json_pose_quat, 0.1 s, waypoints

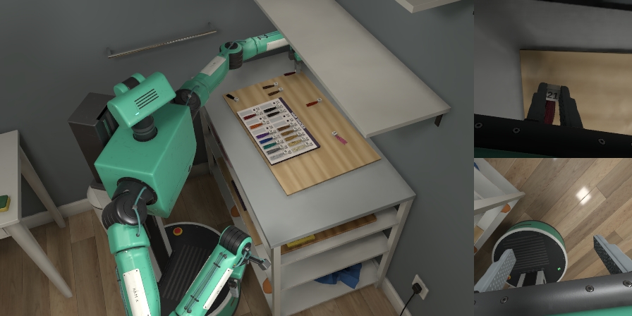R 425 -253 104, 1 -1 -100, -1 -100 1, 110. L 384 924 55, 0 0 -100, 51 -86 0, 17. Base. Camera 689 -875 1389, -24 64 -73, 96 28 -7
{"right": {"position": [0.425, -0.253, 0.104], "rotation": [0.005, 1.000, -0.005, 0.004], "gripper": 0.110}, "left": {"position": [0.384, 0.924, 0.055], "rotation": [0.001, -0.964, -0.266, -0.002], "gripper": 0.017}, "base": [0.000, 0.000, 0.000]}

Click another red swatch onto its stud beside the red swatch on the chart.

{"left": {"position": [0.358, 0.874, 0.068], "rotation": [0.000, -0.963, -0.269, -0.003], "gripper": 0.000}}
